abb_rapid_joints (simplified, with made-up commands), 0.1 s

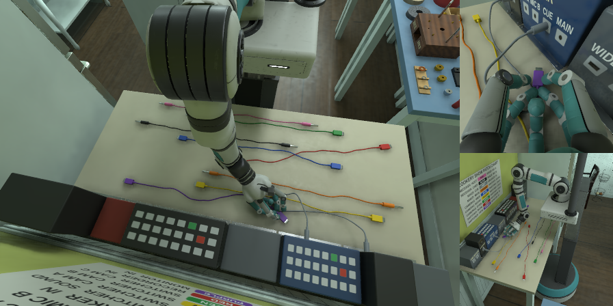R joints -6 71 121 -48 -62 133, 465 205 10, 42 70 -58, 26 -71 -66, 24, tips 0 -28 146, 27 -9 147, 8 5 145, 13 -18 91, -2 -4 142. Torso joints 856. Base. Camera 598 126 735, -39 -15 -91, -21 97 -7
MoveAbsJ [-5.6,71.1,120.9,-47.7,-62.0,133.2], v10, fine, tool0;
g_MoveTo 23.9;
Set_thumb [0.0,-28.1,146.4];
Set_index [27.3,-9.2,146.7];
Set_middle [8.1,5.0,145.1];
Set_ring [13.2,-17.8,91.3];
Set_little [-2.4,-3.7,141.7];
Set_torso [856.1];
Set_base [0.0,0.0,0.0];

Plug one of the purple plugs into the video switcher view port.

MoveAbsJ [-5.6,71.7,120.3,-47.9,-62.4,133.3], v30, fine, tool0;
g_MoveTo 8.9;
Set_thumb [0.0,-28.0,146.8];
Set_index [27.4,-9.1,145.9];
Set_middle [-1.9,-3.0,137.1];
Set_ring [12.3,-16.5,92.8];
Set_little [7.6,8.0,131.8];
